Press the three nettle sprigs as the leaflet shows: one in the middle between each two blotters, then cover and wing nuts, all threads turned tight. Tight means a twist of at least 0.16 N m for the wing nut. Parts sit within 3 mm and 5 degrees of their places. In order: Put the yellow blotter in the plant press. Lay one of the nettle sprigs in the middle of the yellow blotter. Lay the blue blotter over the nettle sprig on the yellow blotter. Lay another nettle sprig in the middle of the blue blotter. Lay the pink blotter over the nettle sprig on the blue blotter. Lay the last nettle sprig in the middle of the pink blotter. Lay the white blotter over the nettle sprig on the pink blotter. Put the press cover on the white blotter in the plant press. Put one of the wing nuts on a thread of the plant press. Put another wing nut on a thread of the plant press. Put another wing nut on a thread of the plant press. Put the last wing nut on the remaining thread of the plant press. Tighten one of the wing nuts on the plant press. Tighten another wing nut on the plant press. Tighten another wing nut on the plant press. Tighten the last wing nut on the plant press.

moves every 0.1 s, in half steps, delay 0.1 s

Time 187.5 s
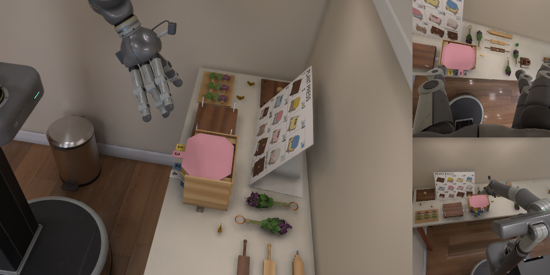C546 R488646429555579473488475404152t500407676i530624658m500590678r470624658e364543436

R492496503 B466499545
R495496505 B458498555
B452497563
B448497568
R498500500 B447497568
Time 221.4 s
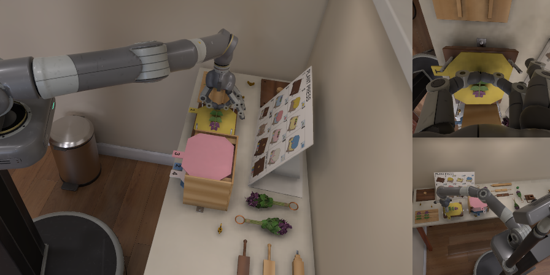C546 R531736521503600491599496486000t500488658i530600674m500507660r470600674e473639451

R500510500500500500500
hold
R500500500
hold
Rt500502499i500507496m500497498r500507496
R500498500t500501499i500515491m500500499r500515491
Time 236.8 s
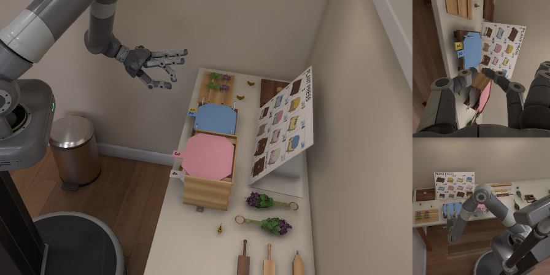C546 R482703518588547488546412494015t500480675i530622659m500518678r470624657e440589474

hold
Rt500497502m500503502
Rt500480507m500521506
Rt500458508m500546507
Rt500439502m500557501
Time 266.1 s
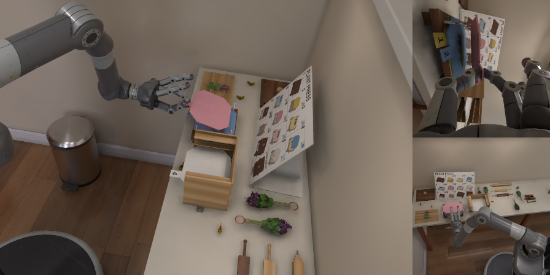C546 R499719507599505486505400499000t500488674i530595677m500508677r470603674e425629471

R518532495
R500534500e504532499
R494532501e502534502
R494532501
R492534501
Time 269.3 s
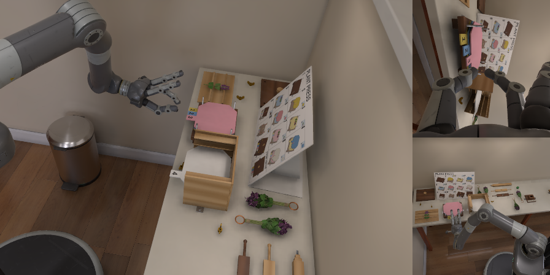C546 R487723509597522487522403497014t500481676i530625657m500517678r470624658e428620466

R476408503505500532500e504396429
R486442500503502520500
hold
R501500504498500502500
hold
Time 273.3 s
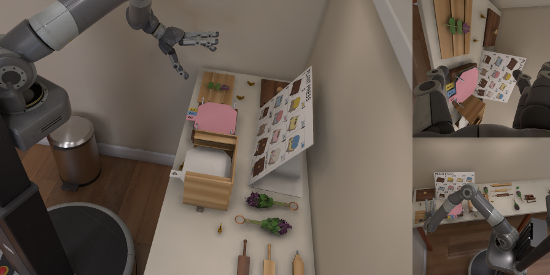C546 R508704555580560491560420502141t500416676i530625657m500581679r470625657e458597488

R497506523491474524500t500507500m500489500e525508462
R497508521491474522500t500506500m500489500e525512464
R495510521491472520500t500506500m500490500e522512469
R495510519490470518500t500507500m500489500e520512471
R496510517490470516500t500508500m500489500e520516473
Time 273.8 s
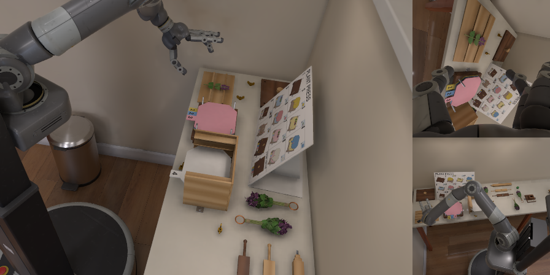C546 R507706562566575501573435522118t500426676i530625657m500567679r470625657e464599479

R500512514490470514500t500508499m500489499
R500514514488470514500t500508500m500489500
R500514514488470512500t500508499m500488496
R502512514487470510500t500509500m500488491
R504514512487468510500t500509500m500488486
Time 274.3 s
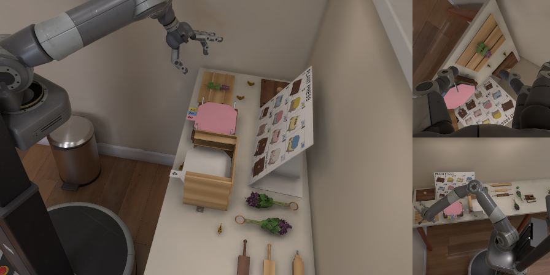C546 R506710567553585509569451553089t500437676i530625657m500549678r470625657e468604474

R508514513485468508500t500510500m500488485e515532492
R510516511485470506500t500509500m500489490
R512516512485470506500t500511493m500489495
R514516510483470507500t500512489m500491499
R516516510482470505500t500512485m500488500
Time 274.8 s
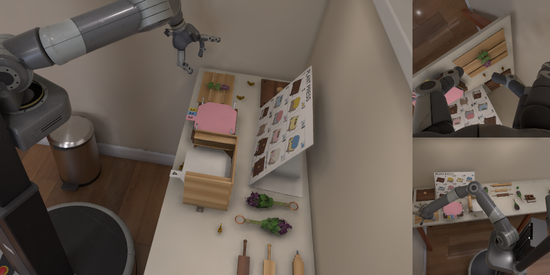C546 R508714570543590511553466578057t500450675i530625657m500530660r470625657e472612473

R518514512482470505500t500513487m500495500
R520516511482470505500t500510491m500495500
R524516511482472503500t500507496m500497500
R526516510482472501500t500505499
R526516512480470501500t500505501
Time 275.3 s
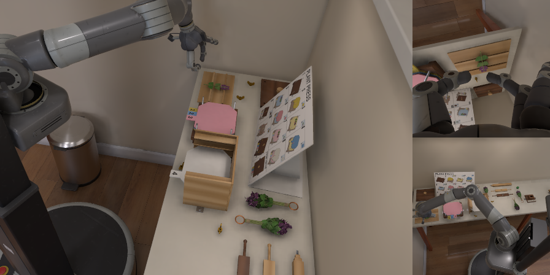C546 R513719573536593506529483594029t500468657i530625657m500520660r470625657e472621478

R528516510482474501500t500508501
R517510506490484499500t500506500
Rt500505500
R500498500500500500500t500501500
Rt500502499i500499501m500496498r500498502
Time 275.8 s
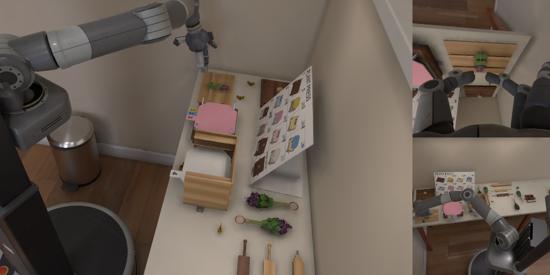C546 R518722575534594500511496599019t500476658i530625657m500518660r470625657e471628483

Rt500503500i500500499m500501500r500499500
Rt500502499i500499500m500497499r500499501
Rt500502500i500501499m500502501r500501499
R498498500i500505496r500504496
R498498500i500505496r500503497
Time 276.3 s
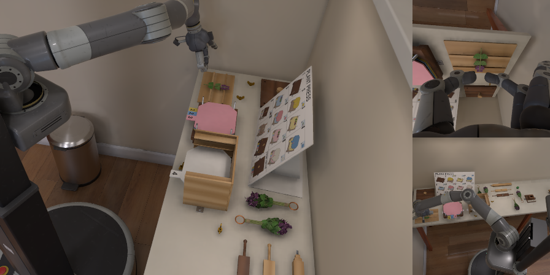C546 R518722575534594500511496599015t500478658i530620661m500517659r470622659e471628484

hold
R500498500r500503497
hold
hold
R502538502e501528508
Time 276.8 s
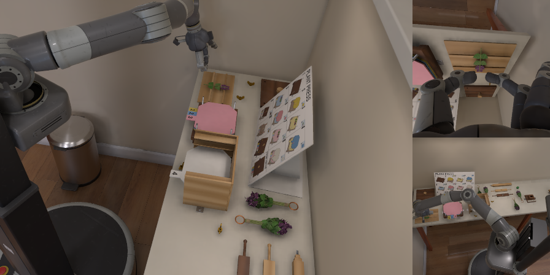C546 R518722575534594500511496599016t500479658i530623658m500518660r470622659e471628484

R507578505e500556512
R507594505
R507582503
R502560502
R500540500
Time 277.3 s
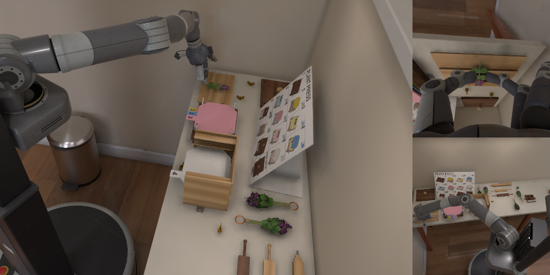C546 R519741576534594500511496599016t500479658i530623658m500518660r470622659e470640487

R500530500
R500526498
R500516500
hold
hold
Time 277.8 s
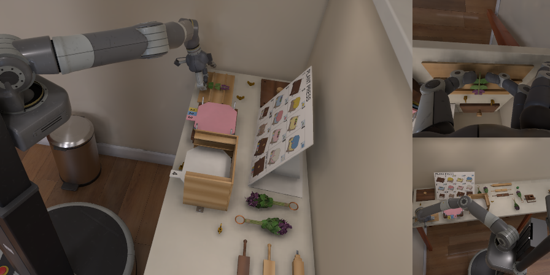C546 R520748576534594500511496599016t500479658i530623658m500518660r470622659e469645489

hold
Rt500505500m500495500r500502498
hold
Rt500505500m500495500
Rt500504500m500495500r500503497
Rt500504500m500495500
Rm500495500
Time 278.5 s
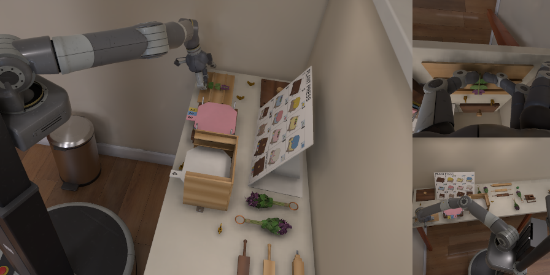C546 R520748576534594500511496599006t500484658i530623658m500513660r470621660e469645489

Rt500504500m500495500
Rt500504500
Rt500504500
Rt500501499i500501499m500497499r500503497
R500496500t500502498i500497502m500494497r500499500
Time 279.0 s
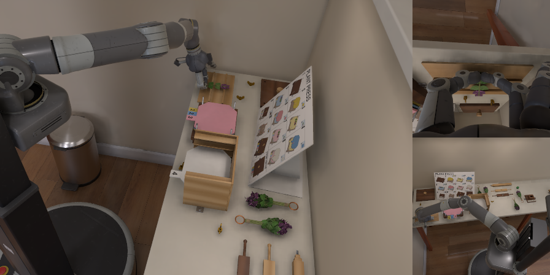C546 R520748576534594500511496599000t500488659i530623658m500508661r470621660e469645489

R500490500t500503497i500494505r500496503
R500484500t500503498i500492506r500495504
R500484498i500495504r500497502
R502474498i500497502r500499501
R502456500r500499500
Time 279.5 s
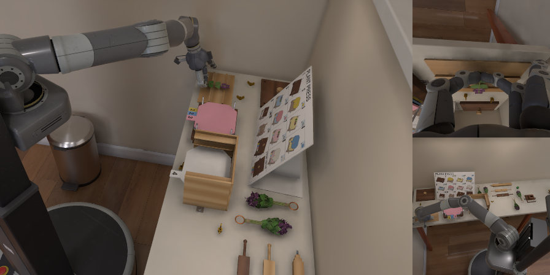C546 R519745576534594500511496599000t500488658i530611668m500507661r470612668e470643488

R500440500
R500432500i500502499e504462485
R502428500r500503498e504466485
R500428500
R519446493502508500500
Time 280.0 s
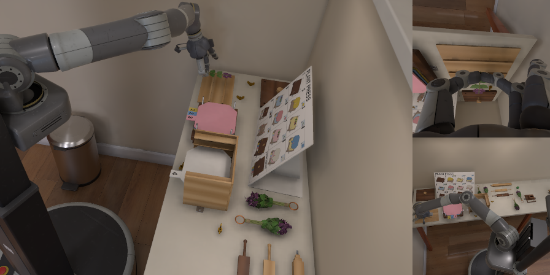C546 R520731576534594501511495599000t500488658i530609670m500507661r470606672e471634485

R550476481506522499500
R572496469510530499500
R574500467510532499500
R566496468510534499500
R560492469512534498500
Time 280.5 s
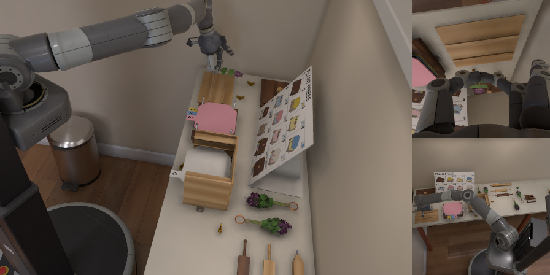C546 R532722571535594499528490596000t500488658i530611668m500507661r470609670e472631483

R556492468510532501500
R551488464510532501500
R543486465510532501500
R537484466508534503500
R533484465507534503500
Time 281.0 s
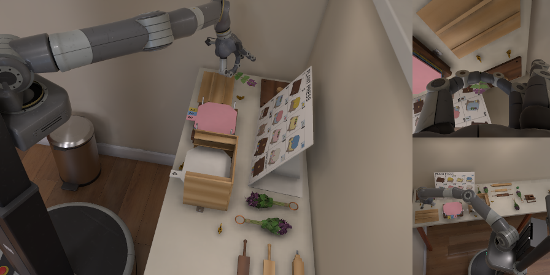C546 R548719561534594498559481578000t500488658i530611668m500507661r470609670e473633481

R525482464507532503500
R519480461507532505500
R510478460505534505500
R502482461505534507500
R496482458505534507500
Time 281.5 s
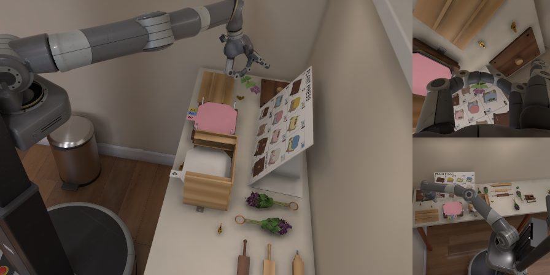C546 R555714551528596493582480554000t500488658i530611668m500507661r470609670e473632480

R489480455503534508500
R479482455501532510500
R471486456501532510500
R465486453499534510500
R456488450499534510500
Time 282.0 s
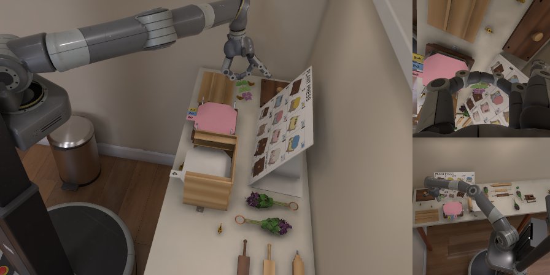C546 R550709538518598489596485524000t500488658i530611668m500507661r470609670e476625470

R446492449497534510500e505470451
R438494447496532513500e503470451
R431498445496532513500
R445518456495526509500
R472552478
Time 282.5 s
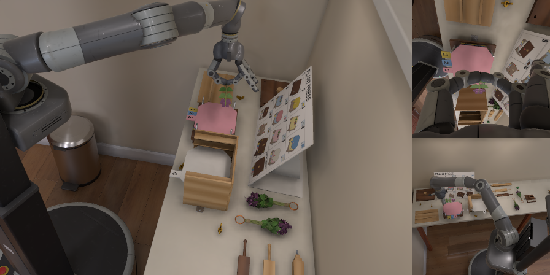C546 R535707523505599484599494492000t500488658i530611668m500507661r470609670e476614456

R493576497
R500582502
R500560502
R498526500500500500500
R498504500
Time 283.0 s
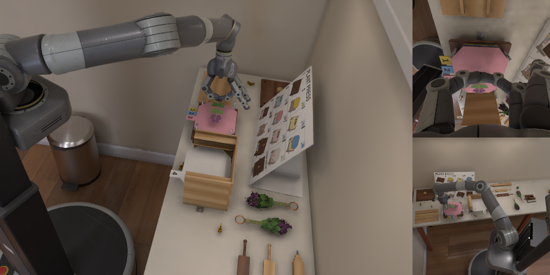C546 R531725521502598482599496487000t500488658i530611668m500507661r470609670e478622456

hold
hold
R500516500
R500532502
R500538502
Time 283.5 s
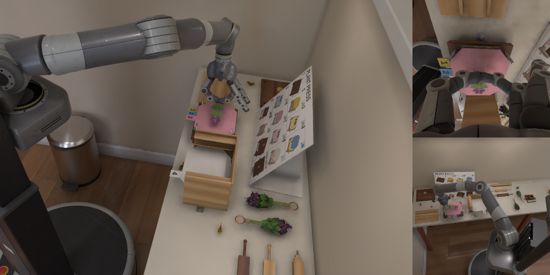C546 R531728521502598482599496487000t500488658i530611668m500507661r470609670e479623457

R500534502
R500526500
R500518500
hold
hold
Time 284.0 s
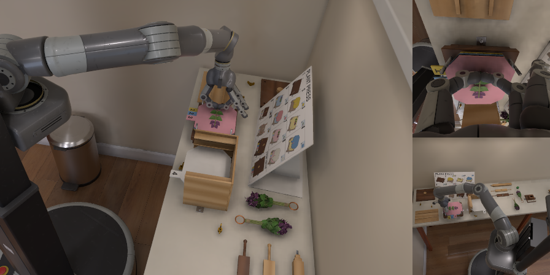C546 R531735521502598482599496487000t500488658i530611668m500507661r470609670e479628458

hold
Rt500502499i500506495m500498498r500505496
R500496500t500500499i500508493m500501500r500506495
R500492500t500492500i500509493m500509500r500513490
R500484500t500491500i500509493m500511500r500513490
R500466500i500506495r500510492
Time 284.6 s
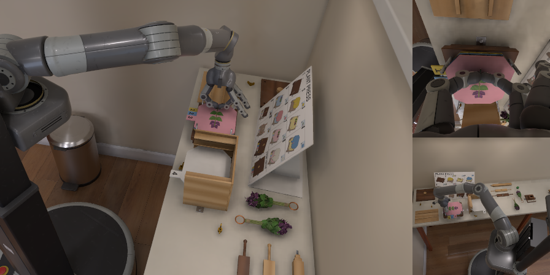C546 R531734521502598482599496487000t500487658i530618663m500509661r470611668e479628458

R500444500i500503497r500505496
R500420498i500502498r500505496
R498406500i500504496
R498400500e489450494
R500406500r500502498e489458494
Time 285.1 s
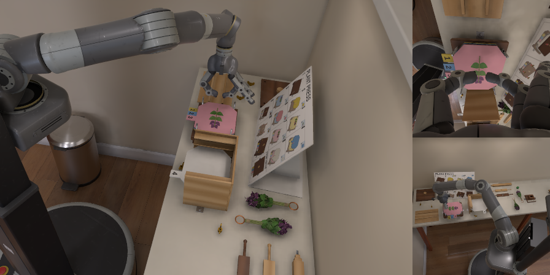C546 R531717521502598482599495487016t500479658i530621660m500519661r470623658e477617456

R500442500
Ri500503497
hold
hold
hold
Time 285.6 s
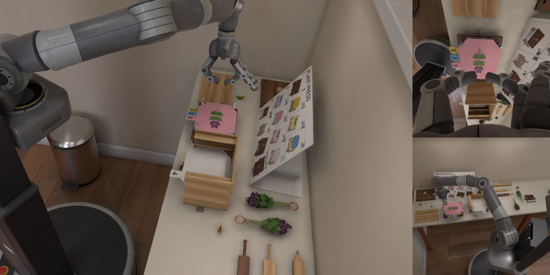C546 R531704521502598482599495487017t500479658i530621660m500519661r470623659e476611455

Ri500503497
R500500500t500498503m500503502
Rt500483515m500517513
Rt500459521i500503497m500544520
Rt500441517m500559516
